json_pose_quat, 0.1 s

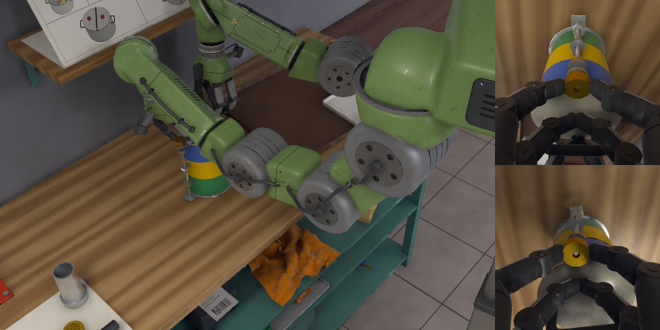R 618 -59 188, 1 8 -100, -98 18 0, 17, tips 19 -18 145, 18 16 146, -18 6 145, -18 -3 146. L 622 53 195, -2 -35 -94, 100 -4 0, 17, tips 19 16 145, 18 -17 146, -18 -5 145, -18 4 146. Base. Camera -103 784 997, 45 -59 -67, -83 -56 -6
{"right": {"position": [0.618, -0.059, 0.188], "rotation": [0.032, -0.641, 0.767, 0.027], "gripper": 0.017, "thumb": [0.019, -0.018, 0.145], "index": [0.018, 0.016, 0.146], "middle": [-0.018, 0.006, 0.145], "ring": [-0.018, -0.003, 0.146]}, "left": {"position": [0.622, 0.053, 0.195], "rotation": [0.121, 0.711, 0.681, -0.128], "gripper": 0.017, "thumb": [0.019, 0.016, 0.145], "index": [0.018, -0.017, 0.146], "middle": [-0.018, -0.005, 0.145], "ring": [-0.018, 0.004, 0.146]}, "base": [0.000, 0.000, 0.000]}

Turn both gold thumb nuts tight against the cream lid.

{"right": {"position": [0.618, -0.059, 0.187], "rotation": [0.031, -0.641, 0.767, 0.026], "gripper": 0.002, "thumb": [0.019, 0.013, 0.129], "index": [0.018, -0.028, 0.115], "middle": [-0.018, -0.035, 0.112], "ring": [-0.018, 0.039, 0.110]}, "left": {"position": [0.620, 0.054, 0.196], "rotation": [0.114, 0.747, 0.642, -0.130], "gripper": 0.002, "thumb": [0.018, -0.015, 0.128], "index": [0.018, 0.028, 0.116], "middle": [-0.018, 0.035, 0.113], "ring": [-0.018, -0.038, 0.111]}}
